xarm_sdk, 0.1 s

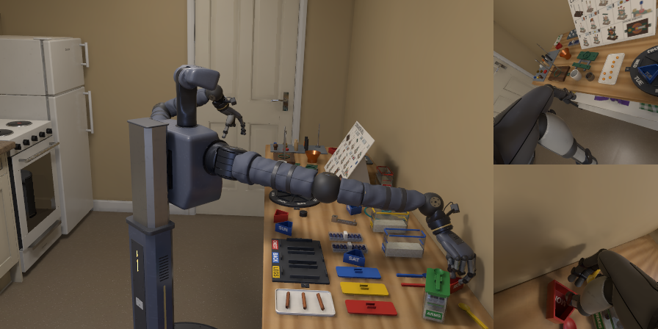R 365 -891 49, -1 -5 -100, -17 -98 5, 15, tips 15 32 124, 24 62 125, 6 62 125, -10 40 66, -22 39 60. L 460 200 254, 0 0 -100, -100 0 0, 96, tips 15 12 123, 23 -106 124, 6 -106 125, -10 -40 66, -21 -39 60. Base. Camera -924 -1321 744, 66 69 -29, 72 -69 3
right.set_servo_cartesian([364.7, -891.2, 48.6, 177.0, 0.2, -9.7])
right.set_gripper_position(130)
right.move_thumb(14.9, 32.1, 124.1)
right.move_index(23.9, 61.9, 125.0)
right.move_middle(6.1, 61.7, 125.2)
right.move_ring(-10.0, 40.4, 65.7)
right.move_little(-21.5, 38.8, 59.7)
left.set_servo_cartesian([460.3, 199.8, 253.8, 179.8, 0.0, -89.9])
left.set_gripper_position(850)
left.move_thumb(15.1, 12.3, 123.0)
left.move_index(23.2, -105.6, 124.3)
left.move_middle(6.1, -106.2, 125.3)
left.move_ring(-9.7, -39.8, 65.9)
left.move_little(-21.4, -38.7, 60.0)
base.move(0.0, 0.0, 0.0)

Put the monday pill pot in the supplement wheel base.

right.set_servo_cartesian([365.7, -891.0, 32.1, 177.2, 0.0, -9.4])
right.set_gripper_position(132)
right.move_thumb(15.0, 32.8, 124.1)
right.move_middle(6.7, 62.3, 125.2)
right.move_ring(-10.0, 40.5, 65.7)
right.move_little(-21.1, 39.2, 59.4)
left.set_servo_cartesian([460.3, 199.7, 253.9, 179.8, 0.0, -89.9])
left.move_thumb(15.0, 12.0, 123.1)
left.move_index(22.6, -105.7, 124.2)
left.move_middle(6.2, -106.2, 125.3)
left.move_ring(-9.8, -39.8, 65.6)
left.move_little(-21.0, -38.7, 60.2)
base.move(0.1, 0.0, 0.0)
